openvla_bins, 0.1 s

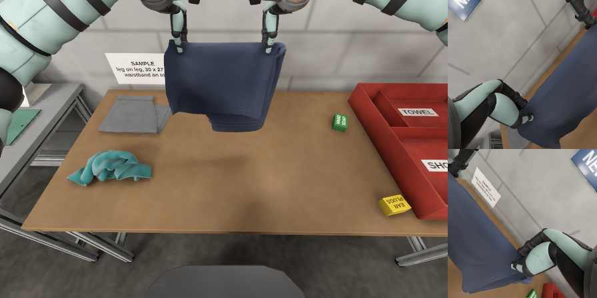R 102 -239 469, 0 63 78, -8 -78 63, 3, tips 14 26 105, 18 42 105, 3 42 105. L -99 -240 469, 0 63 78, -9 77 -63, 2, tips 13 -26 104, 18 -41 105, 3 -41 106. Base. Head 0 49. Camera 1466, 0 -63 -78

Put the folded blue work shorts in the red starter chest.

127 128 128 128 128 128 0 128 128 128 128 128 128 128 128 128 127 128 128 128 128 128 0 128 128 128 128 128 128 128 128 128 128 124 128 128 128
